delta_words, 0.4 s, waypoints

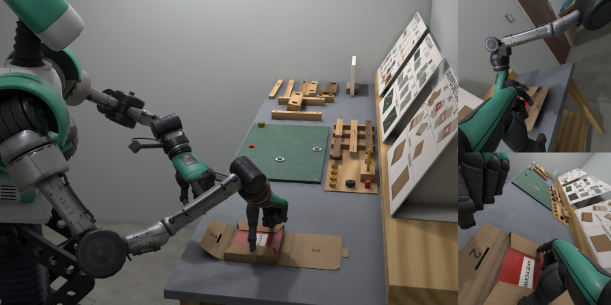R 62 693 1289, 1 100 0, 44 -1 90, 69, tips 15 -9 123, 16 105 124, 6 44 74, -10 40 66, -22 39 60. L -95 660 1361, 13 98 -15, -56 20 80, 40, tips 15 -9 116, 15 -85 117, 6 -44 74, -10 -40 66, -21 -39 59. Base. Camera 724, -1 35 94, 100 2 0

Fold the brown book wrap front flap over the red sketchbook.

R left 1 down 5 tipaway 1 close 2t504501500i500499501m500500500r500500500l500500500 L left 51 down 27 away 73 tipaway 8 cw 4 tipleft 5 open 1t500500500i499500501m500500500r500500500l501500501 B500500500
